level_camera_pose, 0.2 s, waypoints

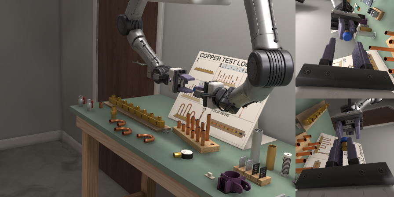R 217 349 1443, -57 2 82, -1 -100 2, 14. L 181 342 1502, 57 5 -82, -3 100 4, 40. Base. Camera 586, 1 26 97, 100 -5 0
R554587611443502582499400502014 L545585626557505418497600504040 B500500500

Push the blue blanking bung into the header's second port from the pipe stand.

R556588612443500582501400500000 L547588624557500418500600500040
